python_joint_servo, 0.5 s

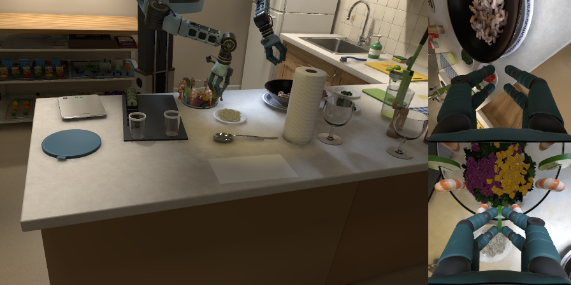R joints 65 23 -84 67 76 -85 -52, 502 -126 999, -17 -2 -99, -11 99 0, 3, tips 18 -9 131, 19 10 131, -19 10 130, -19 -9 131. L joints 70 71 -95 118 35 -59 77, 511 309 1074, 57 12 -81, -80 -13 -58, 15, tips 19 16 131, 19 -15 131, -19 -16 131, -19 15 131. Torso joints 913. Base. Camera 1552 -1268 1570, -59 65 -47, 71 70 9
right.servo_j([1.137, 0.394, -1.472, 1.172, 1.330, -1.481, -0.901])
right.gripper.move(0.003)
right.move_thumb(0.018, -0.009, 0.131)
right.move_index(0.019, 0.010, 0.131)
right.move_middle(-0.019, 0.010, 0.130)
right.move_ring(-0.019, -0.009, 0.131)
left.servo_j([1.214, 1.232, -1.665, 2.059, 0.603, -1.038, 1.336])
left.gripper.move(0.015)
left.move_thumb(0.019, 0.016, 0.131)
left.move_index(0.019, -0.015, 0.131)
left.move_middle(-0.019, -0.016, 0.131)
left.move_ring(-0.019, 0.015, 0.131)
torso.move(0.913)
base.move(0.000, 0.000, 0.000)

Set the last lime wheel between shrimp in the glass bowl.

right.servo_j([1.137, 0.393, -1.472, 1.170, 1.331, -1.482, -0.903])
right.gripper.move(0.012)
right.move_thumb(0.018, -0.013, 0.131)
right.move_index(0.019, 0.014, 0.131)
right.move_middle(-0.019, 0.014, 0.130)
right.move_ring(-0.019, -0.014, 0.131)
left.servo_j([1.214, 1.231, -1.665, 2.058, 0.603, -1.038, 1.335])
left.move_index(0.019, -0.016, 0.131)
left.move_ring(-0.019, 0.016, 0.131)
